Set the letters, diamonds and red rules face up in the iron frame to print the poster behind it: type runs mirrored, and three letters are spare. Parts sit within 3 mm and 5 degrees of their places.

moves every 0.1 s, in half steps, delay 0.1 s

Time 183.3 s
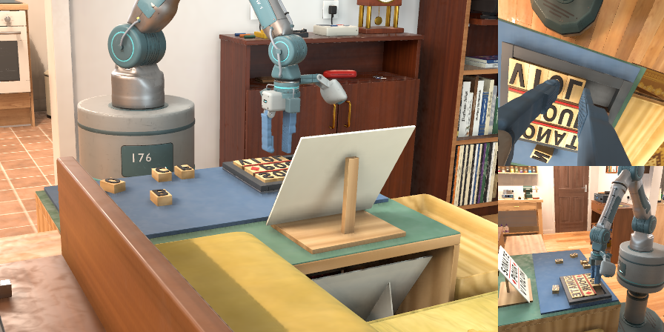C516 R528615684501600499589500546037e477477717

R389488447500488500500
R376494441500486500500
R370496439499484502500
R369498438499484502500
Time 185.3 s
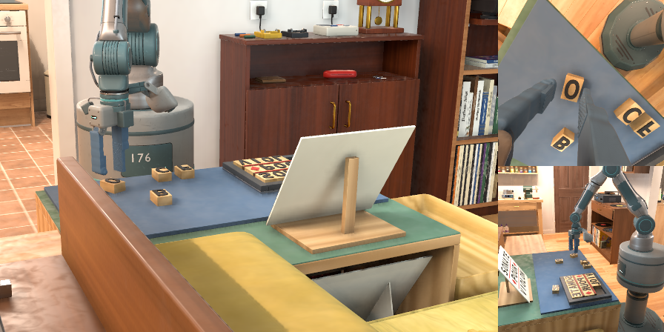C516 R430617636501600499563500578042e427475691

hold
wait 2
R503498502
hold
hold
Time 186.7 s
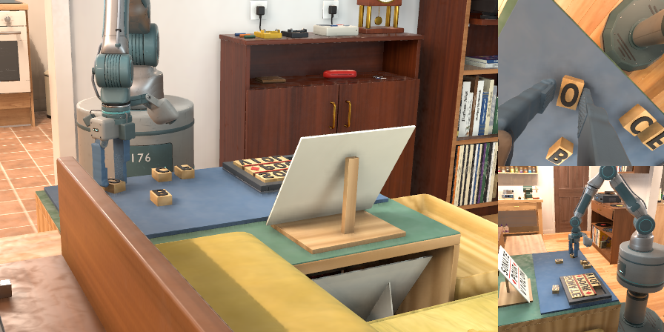C516 R430624636501600499563500578042e427479686

hold
hold
R501498503499500502483
hold
hold
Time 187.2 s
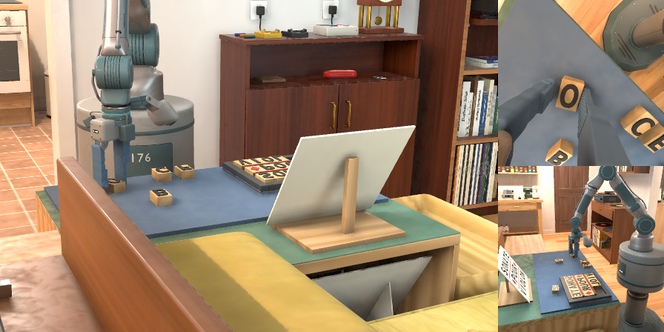C516 R430625636500600499563501578040e428479686

hold
R500484500
R500462500
R507440504500496500500
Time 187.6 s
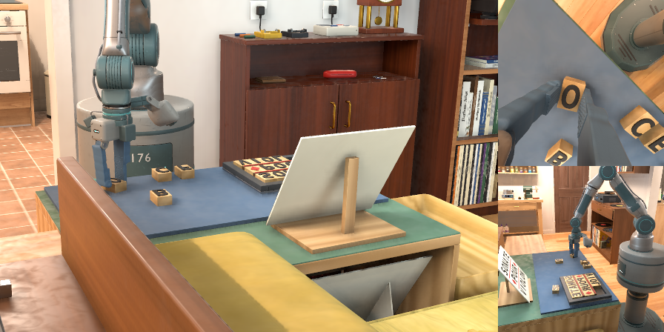C516 R430624636500600499563501578033e428479686

R520428513500486500490
R546434525502466501500
R577452539502442501500
R605474552503422499500
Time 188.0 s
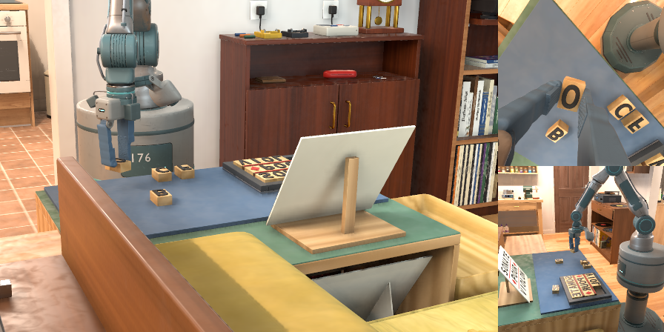C516 R434611638500600499554501584032e429472696

R621488563501410498500
R628496567501404498500
R632500569501400498500
R633498568501400498500
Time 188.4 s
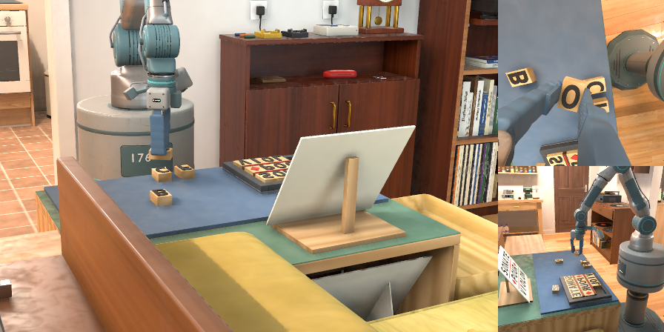C516 R458608649499600499497501600032e440468704

R633498568501400498500
R633498568501400498500
R633500568502400497500
R633500568502400497500
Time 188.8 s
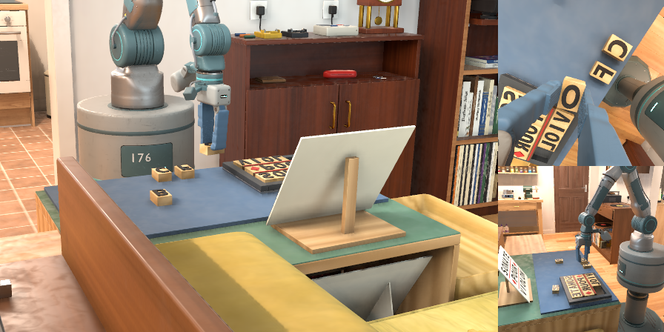C516 R484608663499600499433500574032e452468710

R634498566502400497500
R631500567501402498500
R626502563501404498500
R613508557501414498500
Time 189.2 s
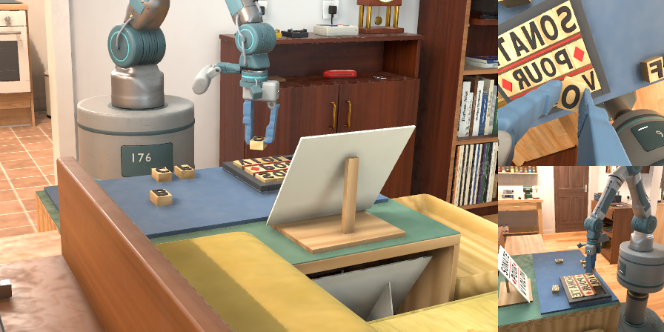C516 R511608676499600499401499514032e465471716

R594512547501430496500
R568516535501448496500
R543516521502466497500
R524514511501482498500
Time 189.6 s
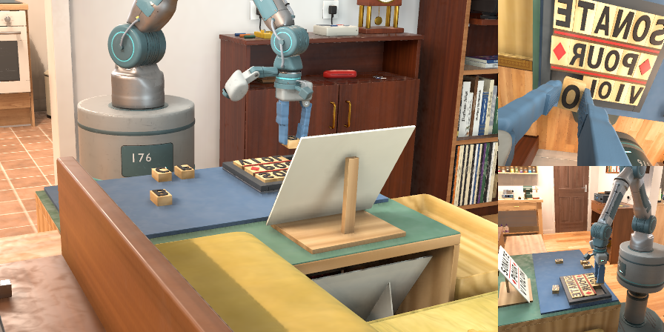C516 R531611686500600499407499464032e476476719

R509510504
R501504503
hold
hold
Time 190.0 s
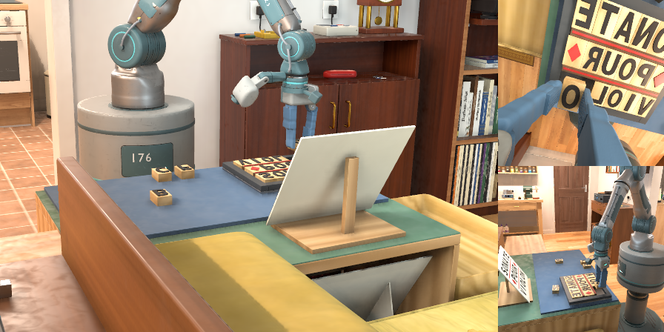C516 R534613687501600499410500456032e479478719

hold
hold
R497498501
R496498499
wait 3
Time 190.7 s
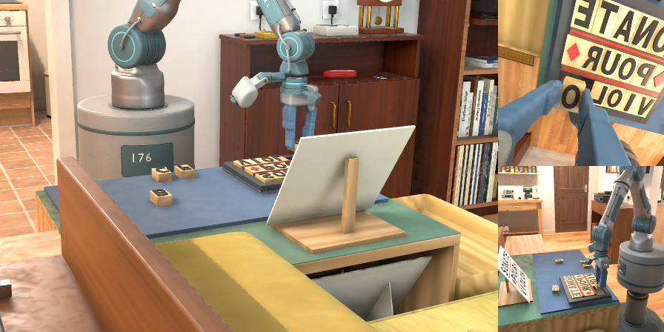C516 R534614687501600499410500456032e479478719

R497508501500498500500
R496516502
R496520502
R497516501
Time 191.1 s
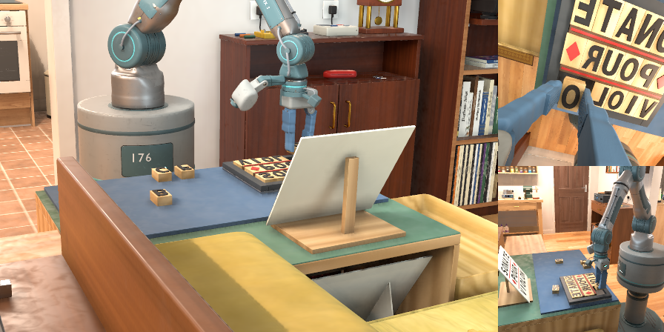C516 R534616687500600499410500455032e480479718

R499510497
R502504494
R501506496
R498512499
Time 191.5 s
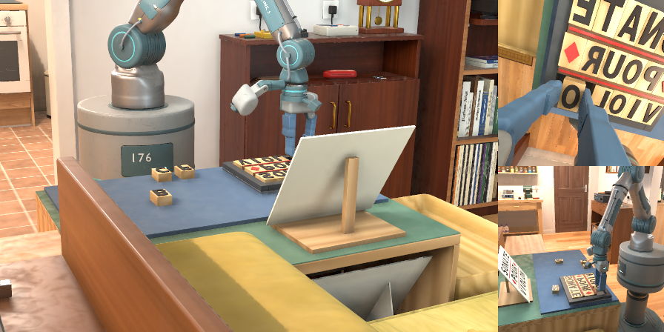C516 R534618686500600499410500455032e482480717

R496518502
R496516502
R498510503
R499504502
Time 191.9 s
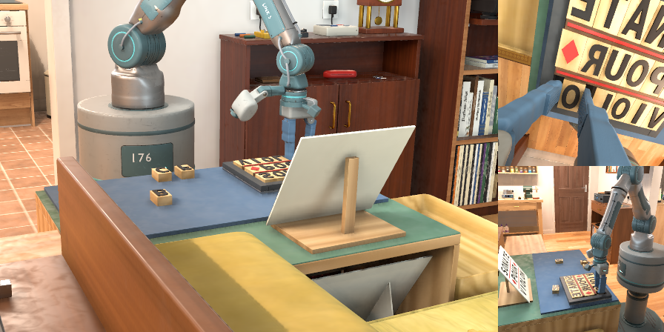C516 R534622686500600499410500456032e484482716

hold
hold
hold
R497498501501500498510
R496498499501500498507
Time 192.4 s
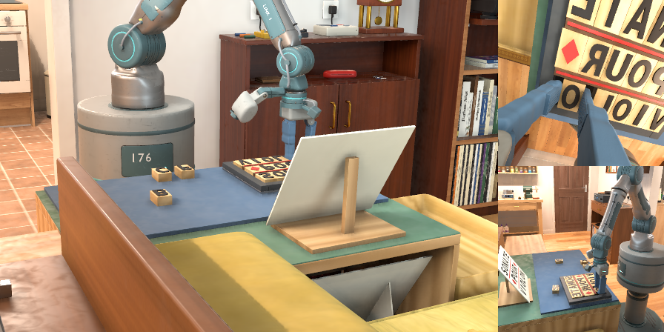C516 R534623686501600499410500455032e484483716

hold
hold
hold
hold
hold
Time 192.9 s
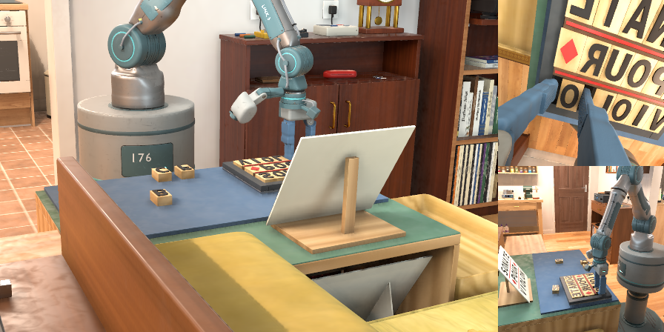C516 R534623686501600500410501456039e484483715

hold
R499478502
R498458499
R500446486498502499500
R499450466500504500500
R502464432500508500500
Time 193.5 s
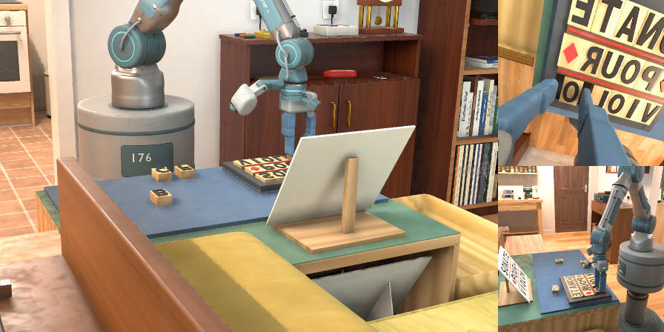C516 R534616685501600499410501456039e481479717

R502476401500510500518
R501490374500514500500
R503494361500516500500
R502500358500516500500
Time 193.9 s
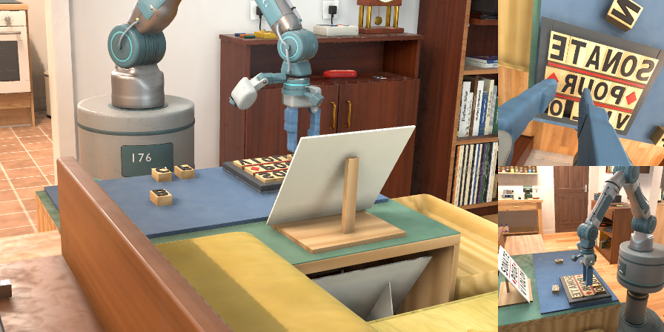C516 R534611667501600500407501462047e479482709

R502502365497514501500
R501510386497512501500
R501514410498510499500
R502518439498508499500
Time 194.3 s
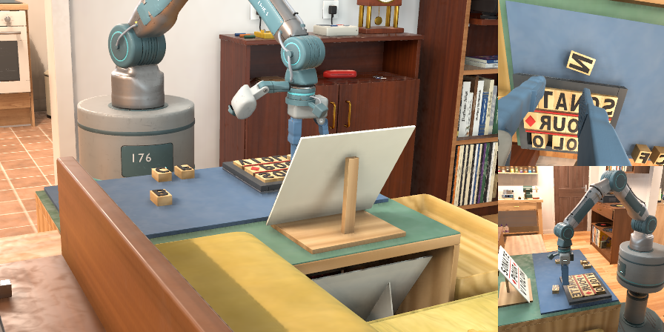C516 R535612640500600500404500472057e480493695

R501514462
R499510483
R499504494
R499502502
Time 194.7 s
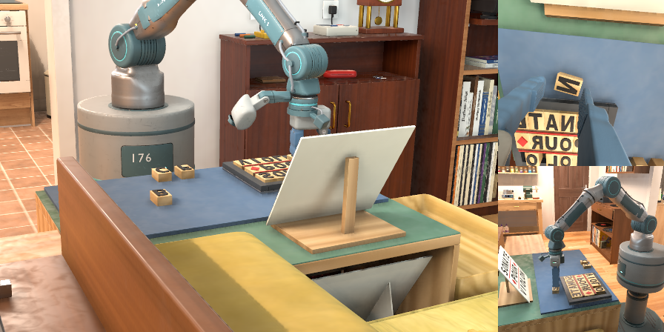C516 R535616630500600500403500475057e481499689

hold
hold
hold
R497510501
R497522501
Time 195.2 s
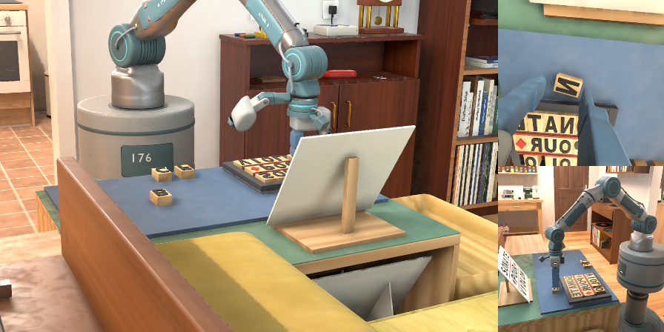C516 R535616630501600499403500475058e481499689

R497532501
R501528503
R501520503
R499512502
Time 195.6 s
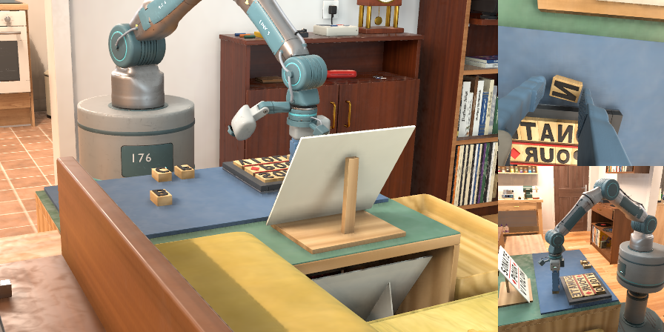C516 R535622630501600499403500475057e482502688

R497504501
R497500501
hold
hold
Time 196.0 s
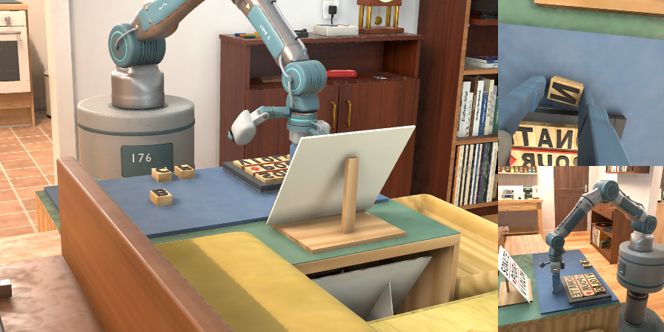C516 R535624631501600499403500475058e483503687

R499496502498502499483
hold
R497496501500500500500
R497498501
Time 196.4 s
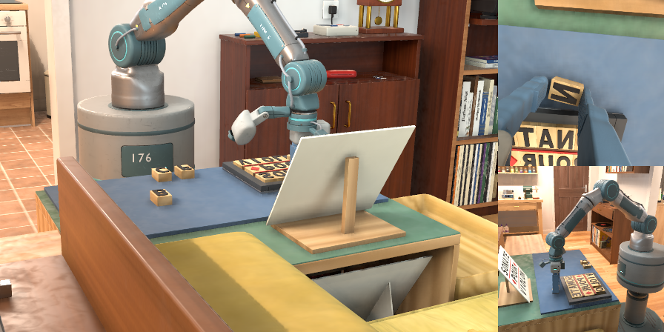C516 R535624631501600499403501476049e483503687

hold
hold
R497484501
R497462501
R499440509500504500500
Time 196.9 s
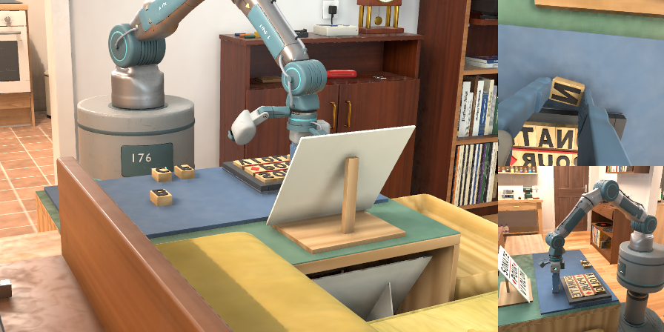C516 R535624631501600499403500475049e483503687

R501430524500512500500
R505438551500528500500
R508454582500548500500
R512474613502564501500
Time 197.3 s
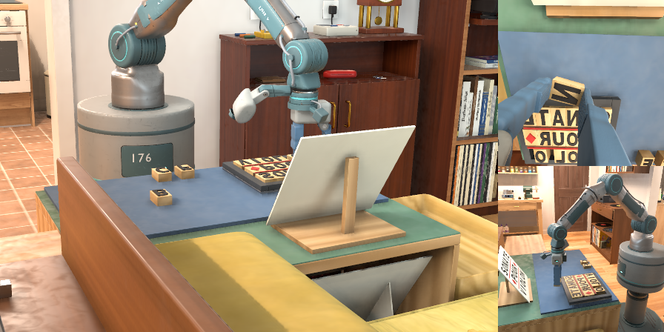C516 R536612635501600499401501485049e480495693

R513486633502574501500
R513496640502578501500
R514498643503582499500
R514498643503580499500
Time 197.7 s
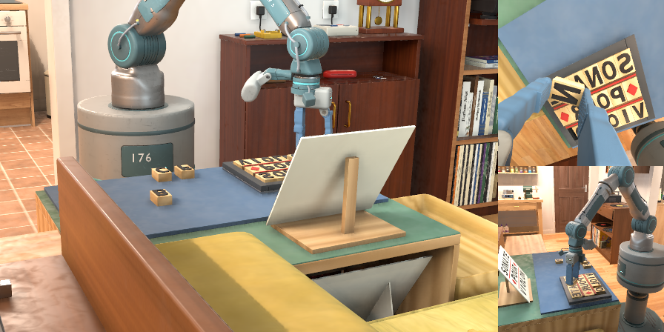C516 R539609660500600498406501534049e480485707

R513498637503578499500
R513504623503568499500
R510512602503558499500
R507516574501542498500
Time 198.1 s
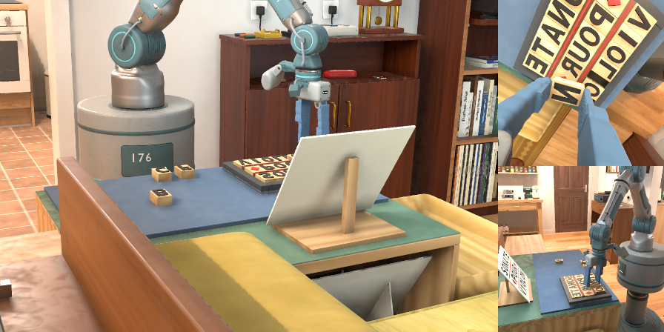C516 R542609687500600498437502577049e482479720

R504516548501528498500
R501512527503514499500
R500508512
R499504502500502500500
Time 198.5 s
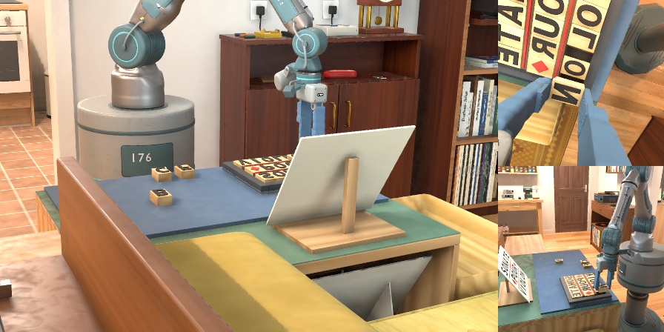C516 R544613698500600499455501590049e484479725

hold
R499498502
hold
hold
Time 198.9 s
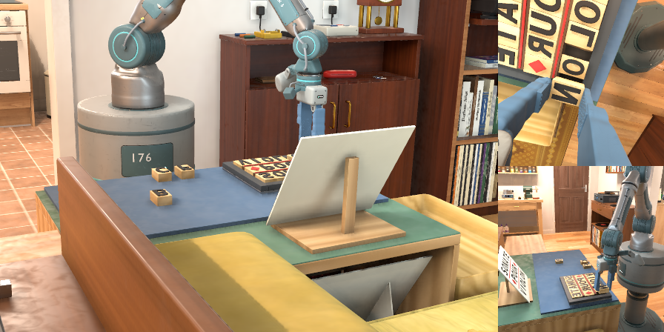C516 R544614699500600499456501590049e485479725

hold
R497506501
R497514501
R497518501501498498500
R496516499
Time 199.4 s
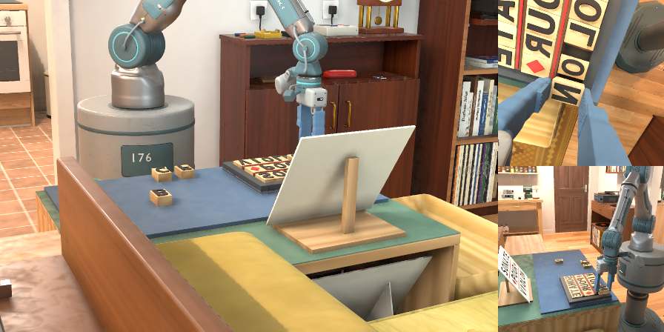C516 R544616699500600499456501590049e485480724

R489510495
R482502491
R475496486
R475496486
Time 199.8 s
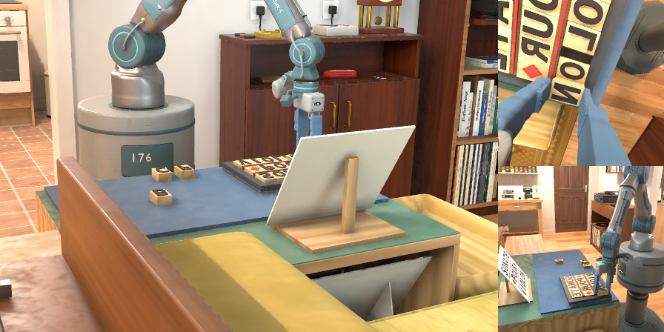C516 R541618697501600500455501590049e485481723

R483498489
R492500495
R497504498
R497508501
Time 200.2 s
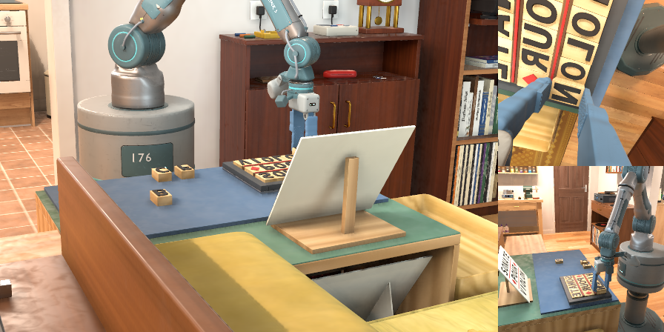C516 R539618695501600500455501590049e484480722

R499510502
R501508503
hold
R499498502
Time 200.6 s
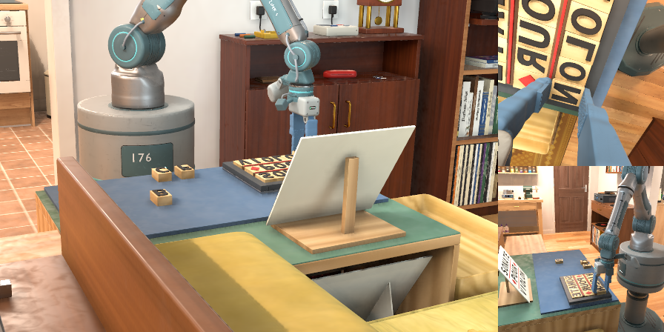C516 R539620695501600499456501590049e485481721

R497498501500500500500
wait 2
R498498503500500500510
R498498503500500500507
hold
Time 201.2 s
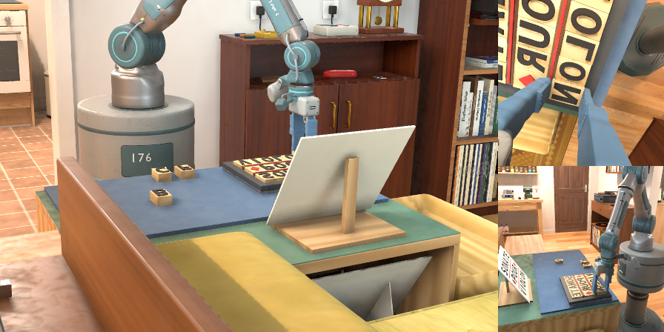C516 R539620696501600499456501590049e485481721

hold
hold
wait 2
R497484501
R497472501
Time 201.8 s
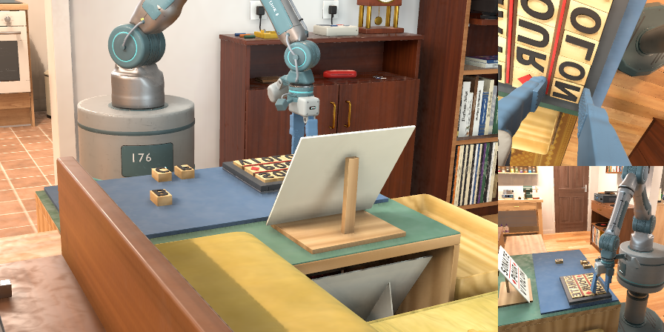C516 R539620696501600499456501590056e486481721

R497470501
R497478501
R490476493
R477466480500500500524
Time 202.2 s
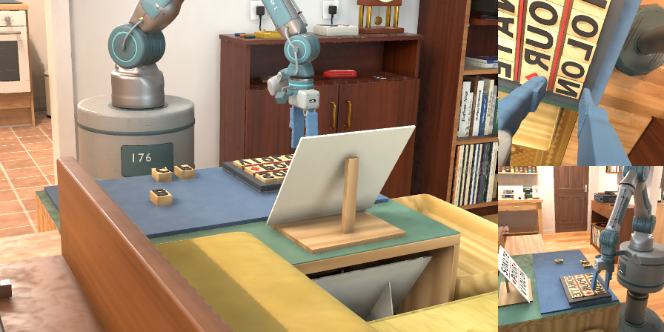C516 R539615696501600499456501590056e483479723

R452456459
R436450441
R418448425
R409450416
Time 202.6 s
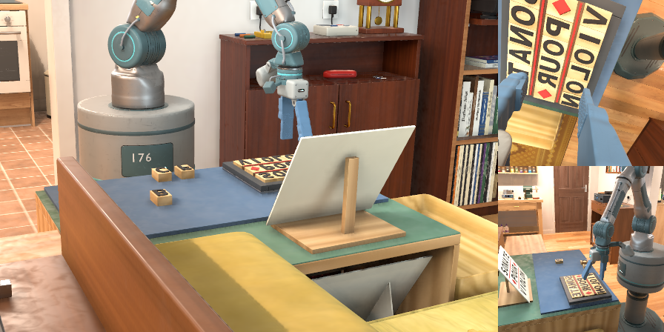C516 R529607686501600499455501590080e475474721

R404450413
R404450413
R407450415
R411454420
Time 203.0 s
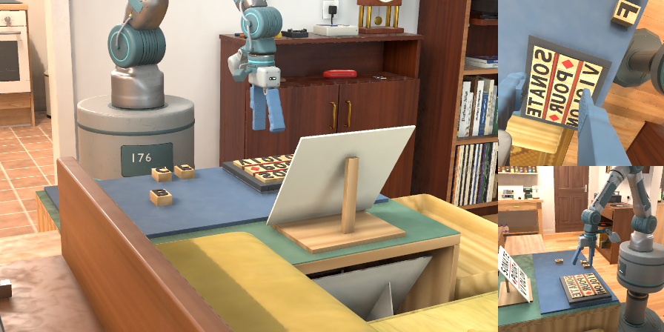C516 R510597669502600500455501590080e461468717

R425460432
R441468444
R459478464
R474486478
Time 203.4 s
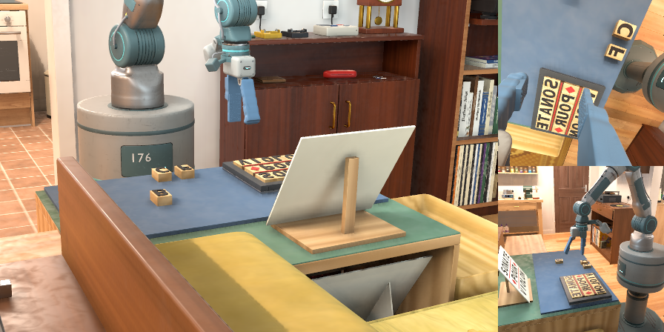C516 R496590656501600499456501590080e452466715

R488492490
hold
hold
hold
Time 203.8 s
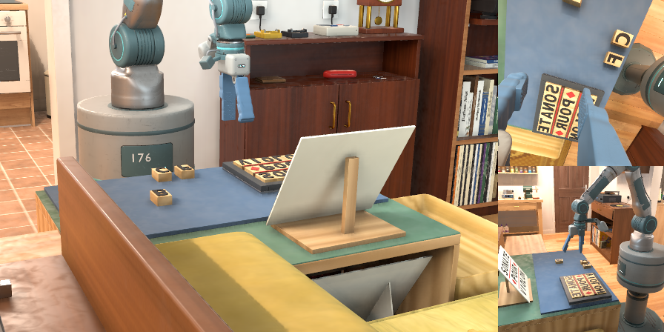C516 R494589654501600499456501590080e450466715

hold
hold
hold
hold
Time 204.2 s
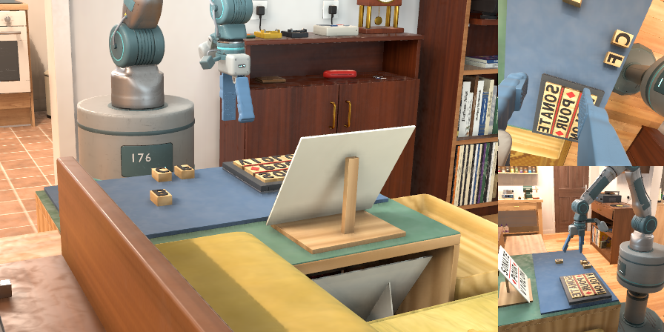C516 R494589654500600499456501590080e450466715

hold
hold
hold
